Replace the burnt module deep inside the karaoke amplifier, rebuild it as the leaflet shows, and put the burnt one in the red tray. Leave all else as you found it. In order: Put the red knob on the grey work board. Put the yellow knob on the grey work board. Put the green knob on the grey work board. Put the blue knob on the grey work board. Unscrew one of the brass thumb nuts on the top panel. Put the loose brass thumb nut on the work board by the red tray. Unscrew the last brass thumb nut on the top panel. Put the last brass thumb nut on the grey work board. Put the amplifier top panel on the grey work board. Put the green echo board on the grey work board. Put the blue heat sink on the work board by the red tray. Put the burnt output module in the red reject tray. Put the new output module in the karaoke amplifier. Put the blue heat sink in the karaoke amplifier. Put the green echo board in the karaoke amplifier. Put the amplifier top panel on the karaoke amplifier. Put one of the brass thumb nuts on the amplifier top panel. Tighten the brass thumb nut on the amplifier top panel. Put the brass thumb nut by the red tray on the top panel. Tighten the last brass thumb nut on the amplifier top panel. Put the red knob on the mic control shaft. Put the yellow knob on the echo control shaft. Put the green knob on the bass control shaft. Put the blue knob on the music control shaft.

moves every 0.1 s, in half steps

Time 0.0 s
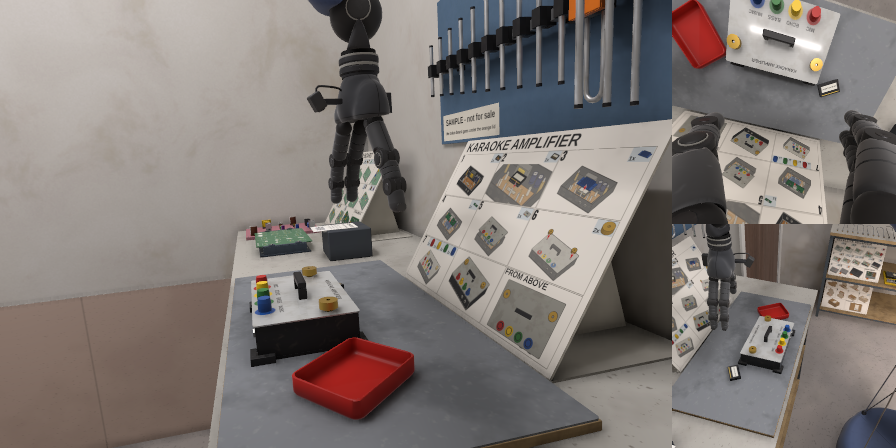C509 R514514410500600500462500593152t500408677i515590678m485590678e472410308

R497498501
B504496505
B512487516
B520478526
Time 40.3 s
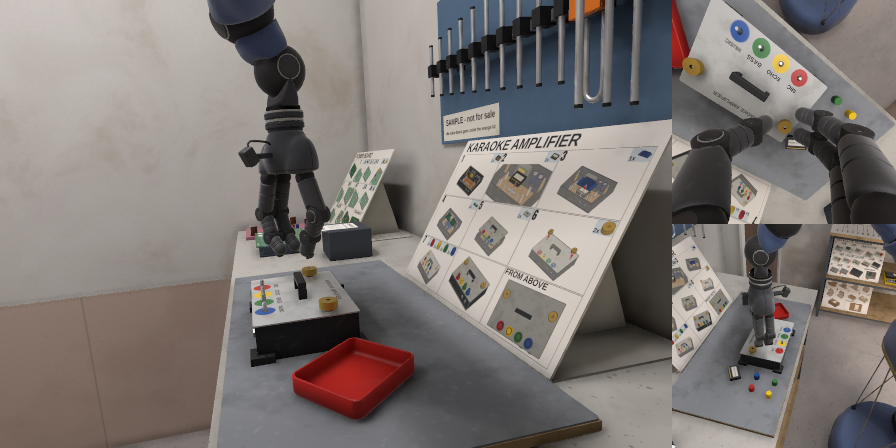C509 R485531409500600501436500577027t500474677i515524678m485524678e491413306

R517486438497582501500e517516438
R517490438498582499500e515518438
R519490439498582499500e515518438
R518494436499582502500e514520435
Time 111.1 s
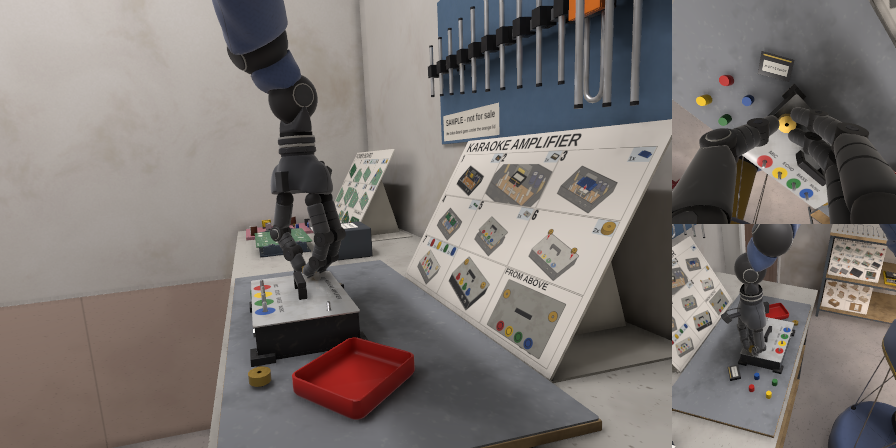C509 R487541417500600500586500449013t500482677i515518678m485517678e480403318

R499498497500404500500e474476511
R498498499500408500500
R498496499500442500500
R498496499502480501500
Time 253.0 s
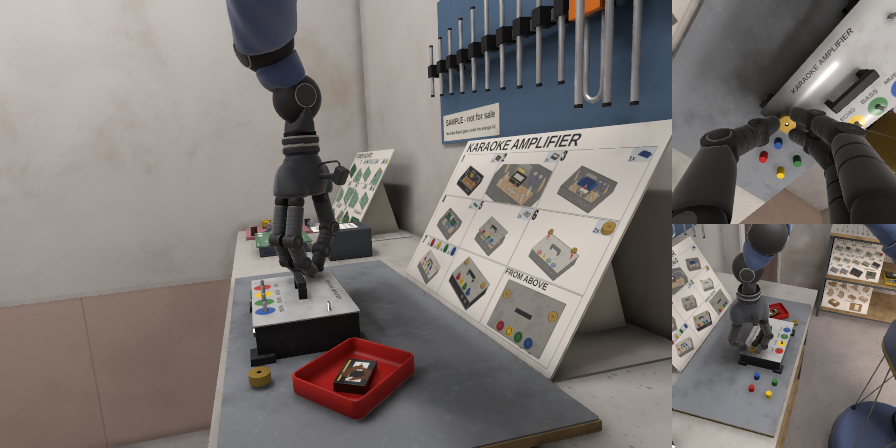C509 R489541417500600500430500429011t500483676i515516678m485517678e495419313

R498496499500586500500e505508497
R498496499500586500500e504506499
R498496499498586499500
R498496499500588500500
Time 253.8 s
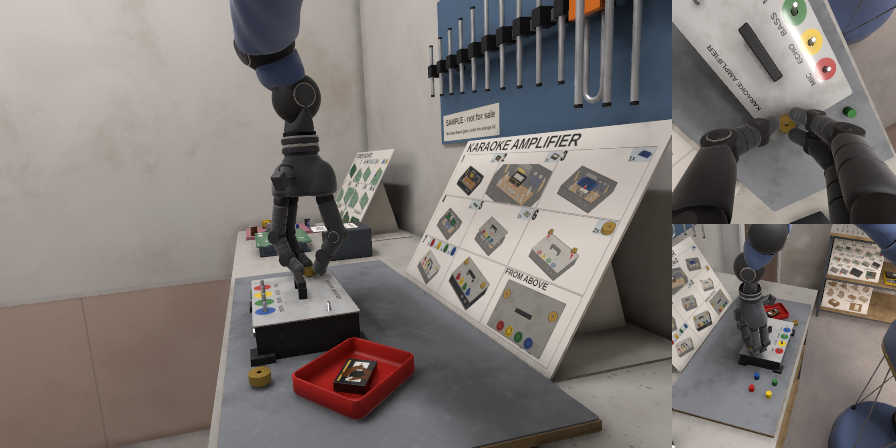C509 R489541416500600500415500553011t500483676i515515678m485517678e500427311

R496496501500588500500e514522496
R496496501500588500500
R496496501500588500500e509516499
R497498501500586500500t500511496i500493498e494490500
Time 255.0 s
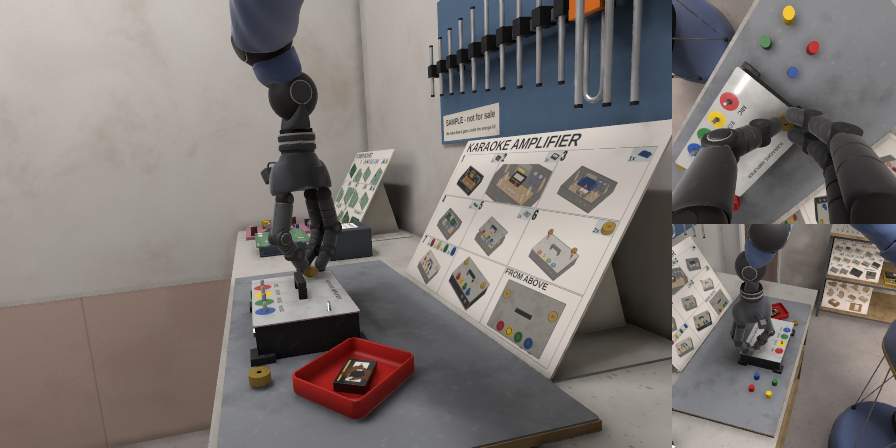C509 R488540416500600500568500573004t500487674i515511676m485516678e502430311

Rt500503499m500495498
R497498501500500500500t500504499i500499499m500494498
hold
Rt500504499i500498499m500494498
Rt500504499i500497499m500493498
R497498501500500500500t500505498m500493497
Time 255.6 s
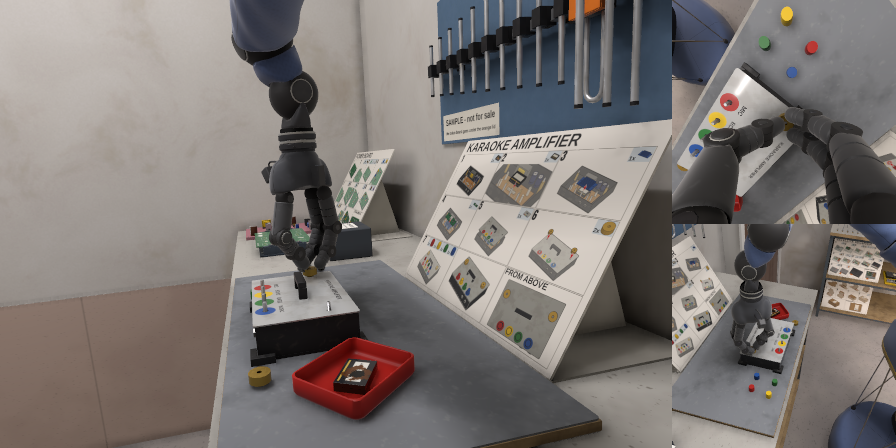C509 R488540416500600500569500573000t500490674i515510676m485515678e502430311

Rt500505498i500496498m500492497
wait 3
Rt500504498i500497499m500493497
Rt500497500i500503500m500499498
Rt500489502i500510502m500505500
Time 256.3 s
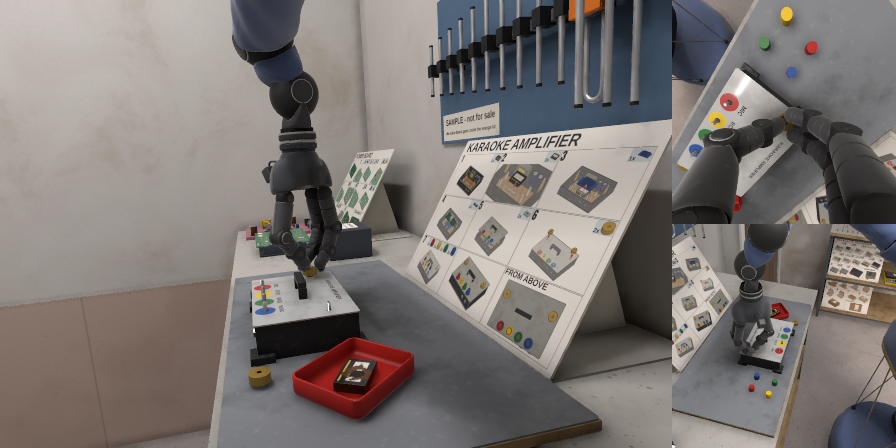C509 R488540416499600500569500573000t500490673i515511676m485515677e502431311

Rt500486503i500513502m500508501
Rt500486503m500508501
Rt500493502
Rt500498500m500502500
hold
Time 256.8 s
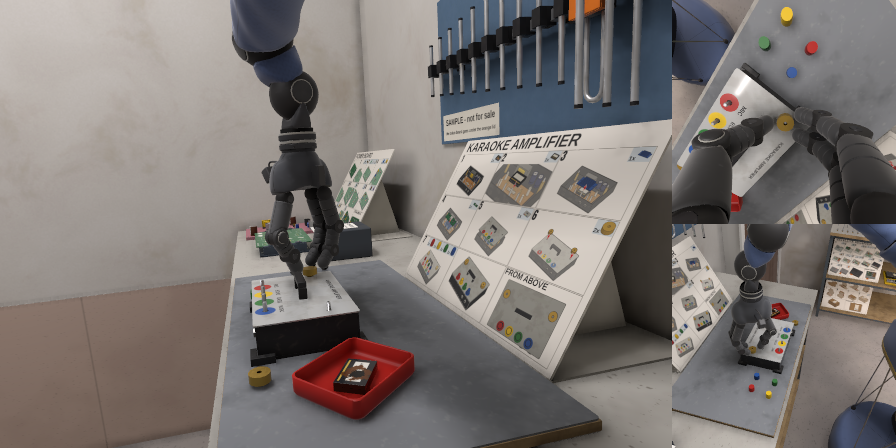C509 R488540416499600500569500573025t500475677i515522678m485522678e502431311

R498500499500492500500e496494501
R498504499501476498500e485474502
R498504499501454498500e480466502
R498502499500430500500
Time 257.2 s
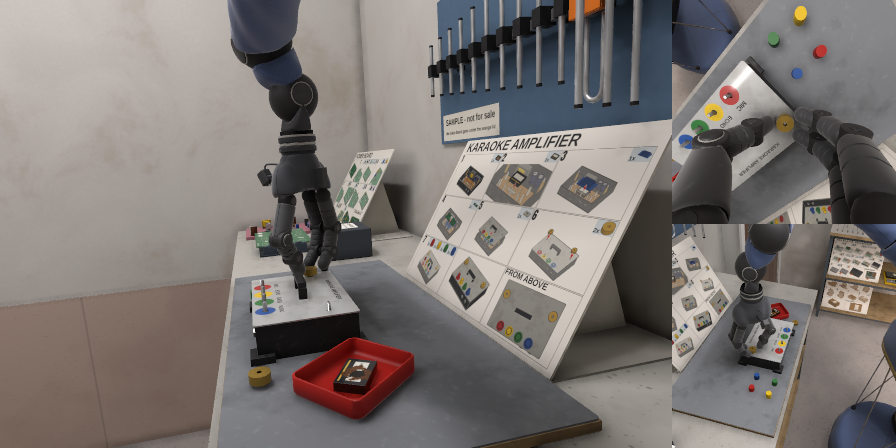C509 R488541416500600500553500585025t500476676i515523678m485523678e499425311

R501498498500414500500e487480500
R501498498500408500500
R500496500500406500500
R500498500500410500500
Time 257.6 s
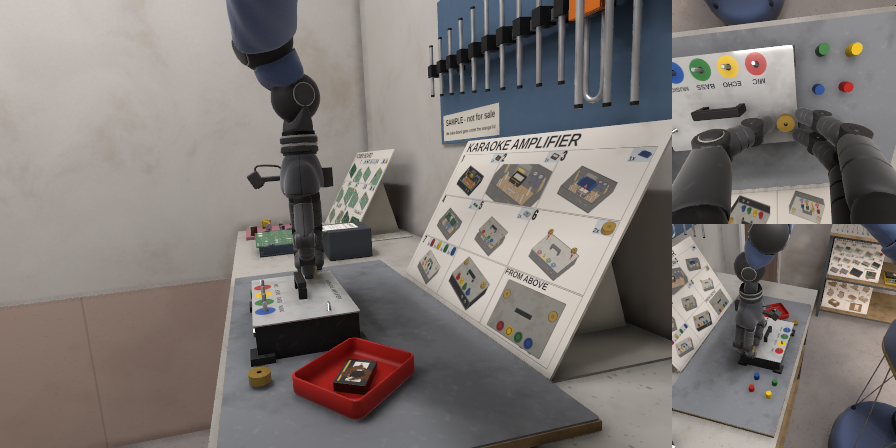C509 R488541416499600500487500599025t500476676i515523678m485523678e496421312

R499498502501414498500
R499498502501412498500
R499498502500410500500
R499498504500408500500e483480507
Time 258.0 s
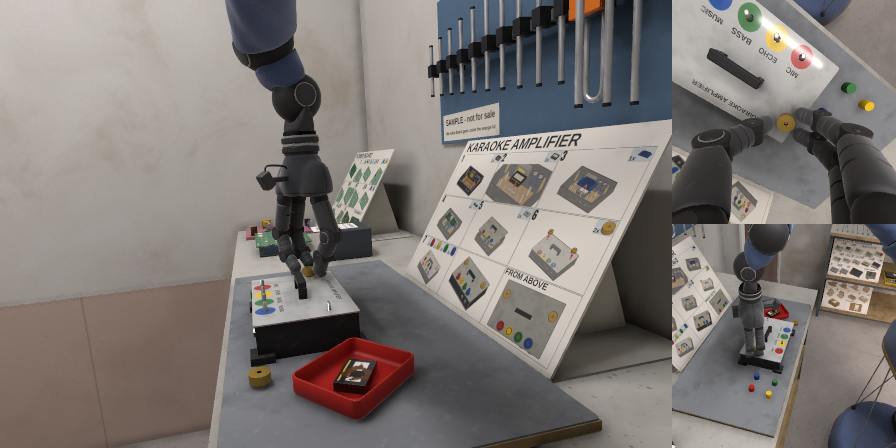C509 R489541416500600500434500575025t500476676i515523678m485523678e494418312

R499498504500406500500
R499496504501404498500t500502500i500498500m500498500e481476509
R499498502501404498500t500504500i500495500m500495500
R497498503500404500500t500504500e480476510
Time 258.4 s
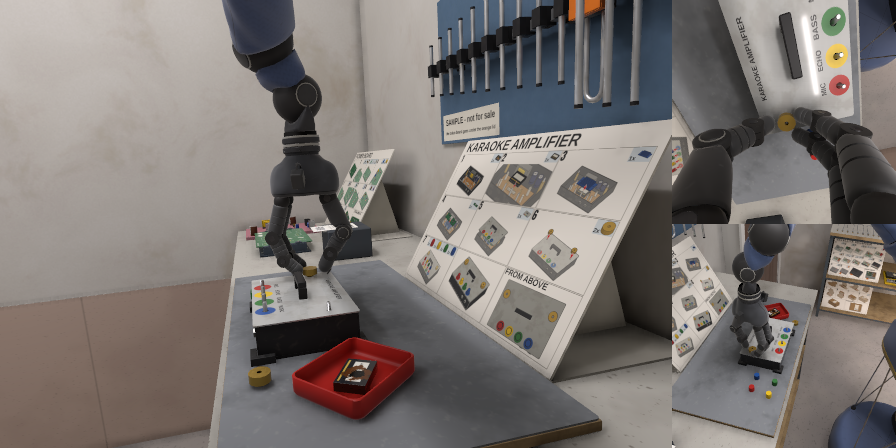C509 R489541416500600500401500511023t500477676i515522678m485522678e489412314

R497498503500428500500t500504500i500495500m500495500
R497496501500468500500t500504500i500499500m500495500
Rt500504500m500499500
Rt500502499i500496499m500498499
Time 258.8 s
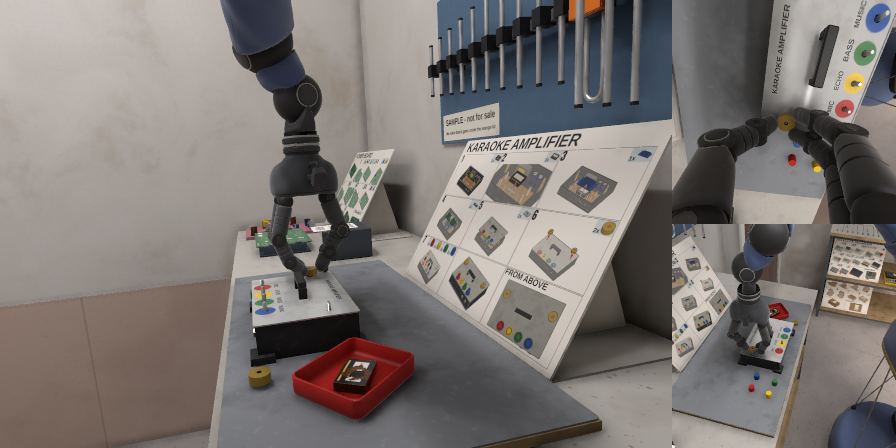C509 R489541417499600500405499470015t500481677i515520679m485517679e487409315

Rt500506497i500493497m500495497
R498498499501524498500t500506497i500492497m500493497
R498498499501558498500t500507498
R498496499500578500500e521524494
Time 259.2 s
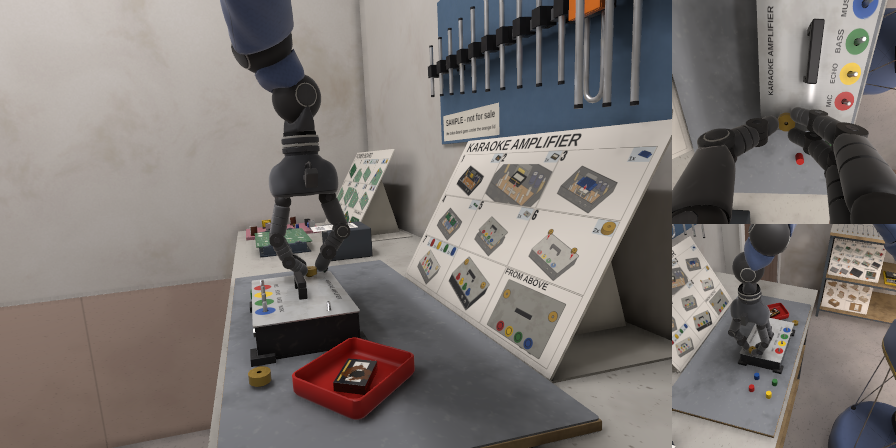C509 R489541416500600500400500490013t500482676i515517678m485516677e489411314

R498498499499584502500t500507497i500493498
R496500499500586500500t500507497i500493498m500494498e521526494
R496502499500586500500t500502499i500498500m500498500
R496502501500586500500t500500501i500500501m500498500e520528496
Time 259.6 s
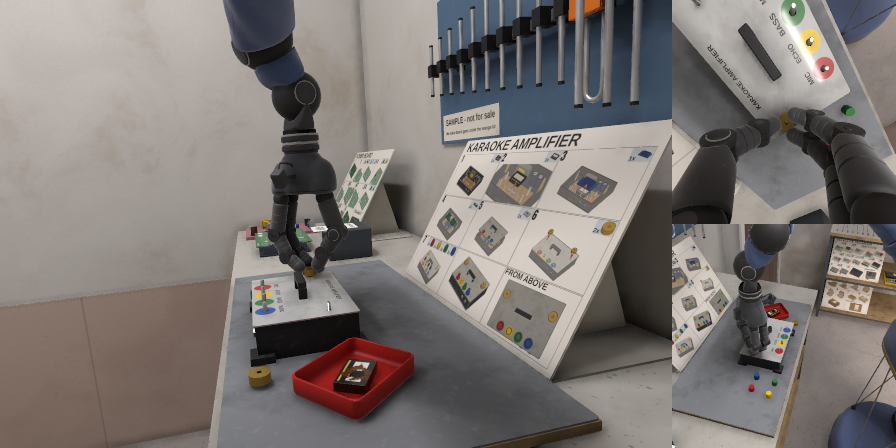C509 R489540416500600500415500553006t500485674i515513677m485514677e493416312

R496502501499586502500i500501500m500499500
R497504501499586502500e519528500
R497504501498586499500t500502499i500501500m500496499
R499502504498586499500
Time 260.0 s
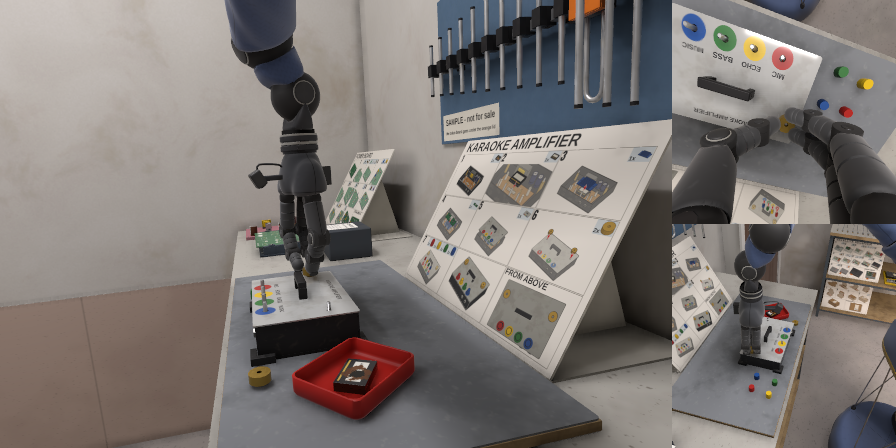C509 R488541415499600500457500590007t500484676i515510675m485517678e496421311

R499502504500586500500i500504502e518526497
R497504501500570500500t500503499i500501501m500495499
R497502501501546498500
R499502502500532500500
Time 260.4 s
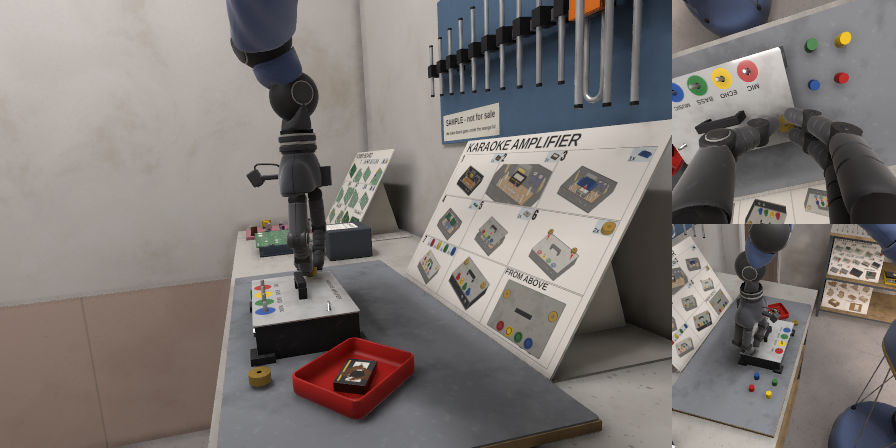C509 R488540416500600500515500599006t500484675i515508675m485516678e499424311

R500502500500530500500
R500502500500530500500i500505502
R497498501500494500500
hold
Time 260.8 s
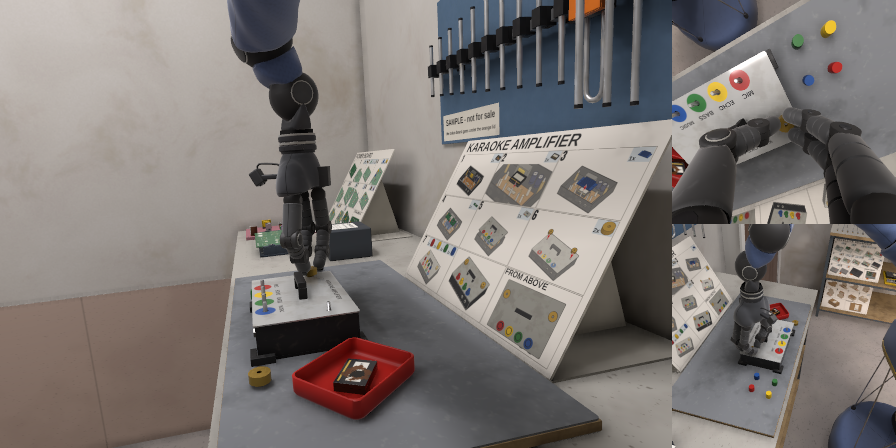C509 R487540416499600501531500595006t500484675i515508675m485516678e500426310

hold
Ri500503502
hold
Ri500502501m500497499
R497498501t500501500i500501500m500499500
R497498501499498497500t500499500m500501500
Rt500497500i500503500m500503500
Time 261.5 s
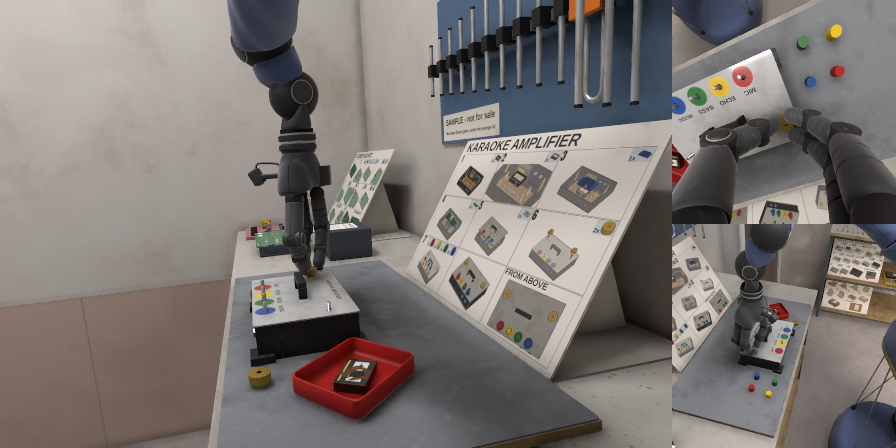C509 R488540416499600501524500597006t500485675i515509676m485516678e499426311

Rt500496500i500504500m500504500
Rt500495500i500507500m500506500
R498496499t500495501i500512502m500505500
R497486501t500496501i500514503
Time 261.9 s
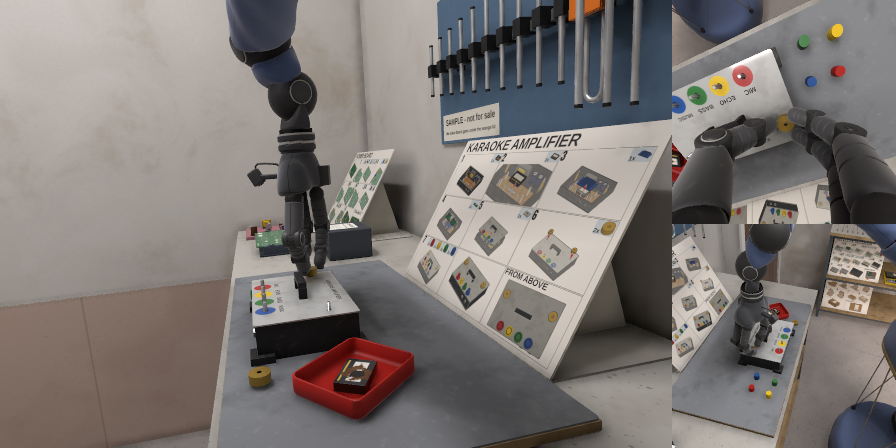C509 R488540416500600500523500597017t500479675i515515676m485521678e499425311

R496476499500496500500t500496501i500509502m500503500
R495468484500484500500i500504501e489478482
R492470464498468499500m500501500e488474465
R489478442500446500500t500499500e490478444
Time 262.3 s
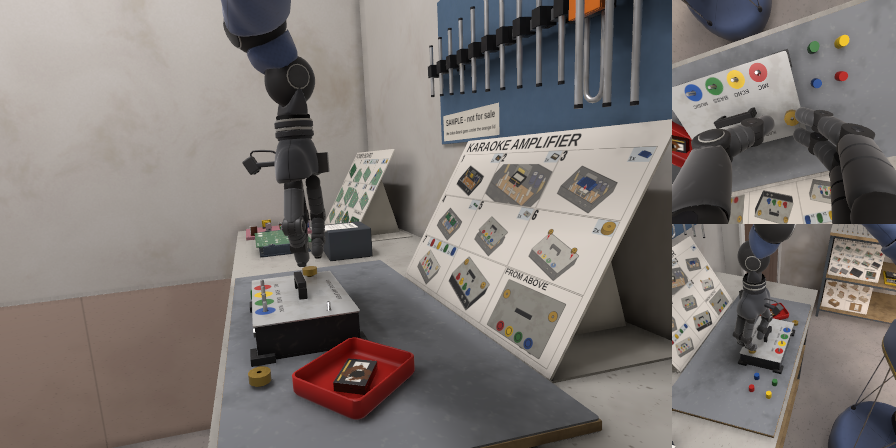C509 R487534412500600500511500599026t500475676i515524678m485524678e497421306

R487490429500430500500t500499500
R486494424500422500500
R486498426498420499500e492488432
R486498431498418499500e489486436
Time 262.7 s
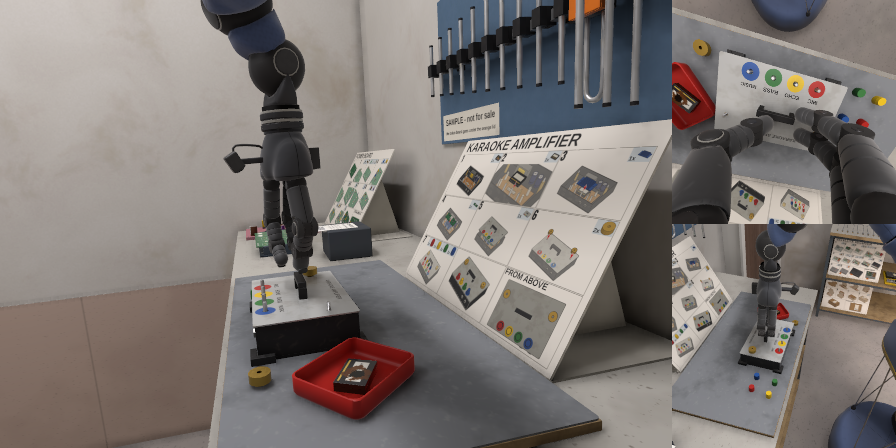C509 R484534395501600501454500589027t500475676i515524678m485524678e495417290

R485498434498418499500e490490438
R487498435498418499500e490494438
R488500438498418499500e490498438
R487502435497418501500e490500438
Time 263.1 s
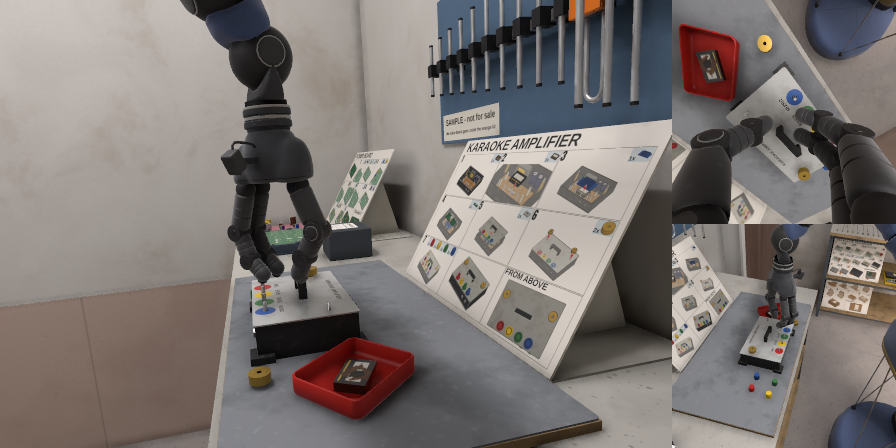C509 R482534381501600501410500544027t500475676i515524678m485524678e492415276

R487504435497418501500e491502436
R487510435500418500500e491506436
R487516435500418500500e493512437
R488524433498420499500e496520440
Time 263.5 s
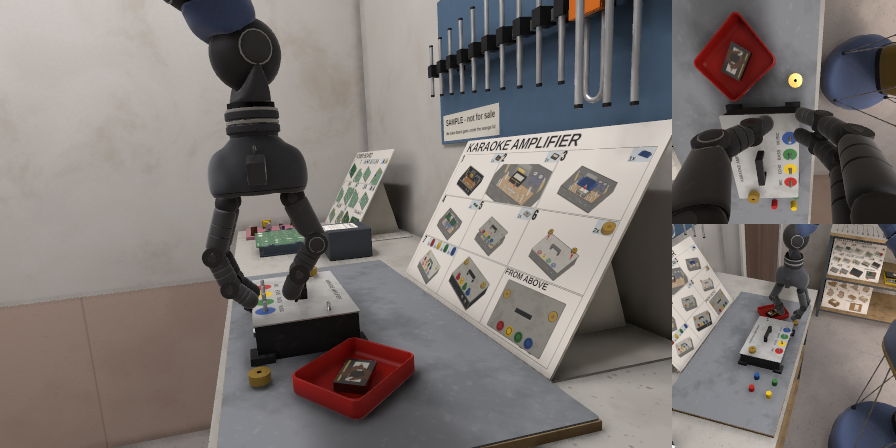C509 R480536366500600501402500482027t500475676i515524678m485524678e490416262

R488534438498424499500e502526446
R489540455498438499500e510528463
R492542472498454499500e514526483
R495536488498470499500e514522496
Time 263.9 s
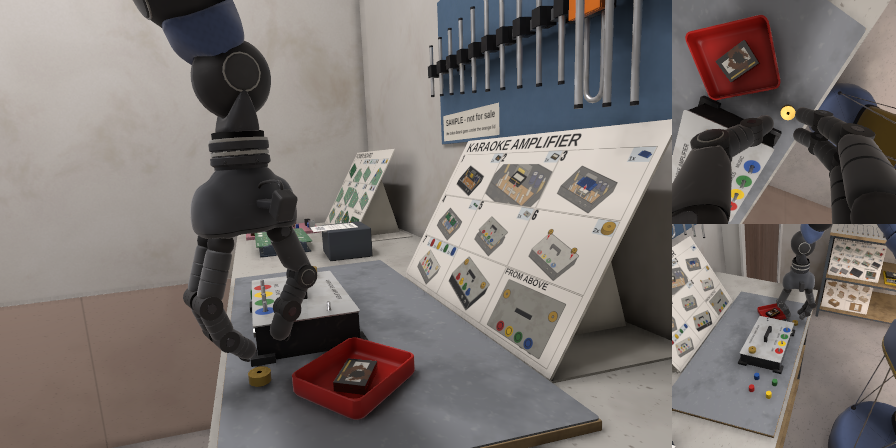C509 R478544356500600501419500441027t500475676i515524678m485524678e491421254

R497522497500484500500e511516499
R496510499
hold
hold
